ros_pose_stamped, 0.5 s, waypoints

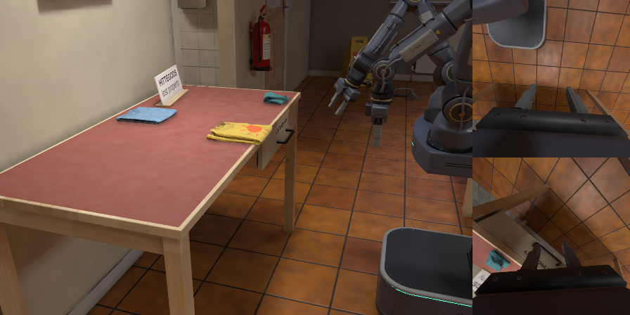R 494 -159 815, 47 -5 -88, -64 66 -38, 44. L 297 308 863, 0 0 -100, 0 100 0, 60. Base. Camera 261 1709 1364, 32 -87 -38, -94 -34 -2
right_pose: {position: {x: 0.4936, y: -0.1588, z: 0.8155}, orientation: {x: -0.391, y: 0.887, z: -0.123, w: 0.212}}
right_gripper: {position: 0.0439}
left_pose: {position: {x: 0.2974, y: 0.3080, z: 0.8625}, orientation: {x: 0.001, y: 1.000, z: -0.001, w: 0.001}}
left_gripper: {position: 0.0600}
base: {forward: 0.0000, left: 0.0000, turn_left: 0.000}

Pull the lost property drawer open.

right_pose: {position: {x: 0.5554, y: -0.1211, z: 0.7792}, orientation: {x: -0.541, y: 0.768, z: -0.205, w: 0.277}}
right_gripper: {position: 0.0399}
left_pose: {position: {x: 0.2973, y: 0.3080, z: 0.8625}, orientation: {x: 0.001, y: 1.000, z: -0.001, w: 0.001}}
base: {forward: -0.0002, left: 0.0001, turn_left: 0.000}
